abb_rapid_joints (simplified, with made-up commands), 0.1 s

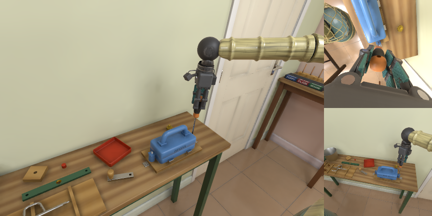R joints 141 61 43 113 -69 -83 -12, 646 -384 1102, -1 0 -100, 79 -61 -1, 32. Torso joints 644. Base. Camera 191 196 1514, 65 -54 -53, -60 -80 7
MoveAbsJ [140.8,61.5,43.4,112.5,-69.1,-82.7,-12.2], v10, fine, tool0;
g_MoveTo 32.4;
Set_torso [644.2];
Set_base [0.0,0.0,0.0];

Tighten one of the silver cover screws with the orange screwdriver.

MoveAbsJ [141.8,60.7,41.4,112.2,-68.1,-81.7,1.2], v80, fine, tool0;
g_MoveTo 23.1;
